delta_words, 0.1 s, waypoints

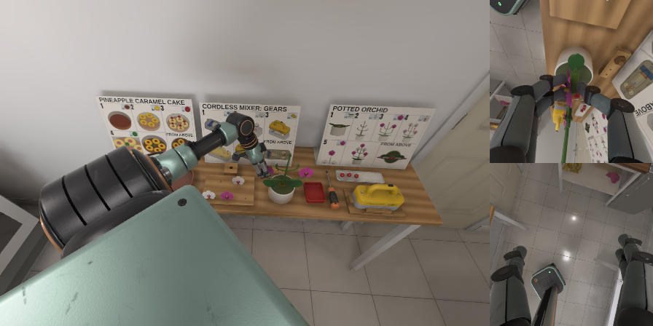R 569 193 -248, 46 89 0, 22 -12 -97, 126, tips 0 -75 146, 12 74 147, -12 74 147. L 78 665 520, 40 91 -6, -3 8 100, 12, tips 0 15 144, 12 -14 146, -12 -14 146. Base. Head 50 50. Camera 833, 0 77 64, 100 0 0

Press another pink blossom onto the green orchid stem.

R tipaway 0t500500500i500500500m500500500 L up 4 close 12t500471484i500526487m500526487 B500500500 E499500
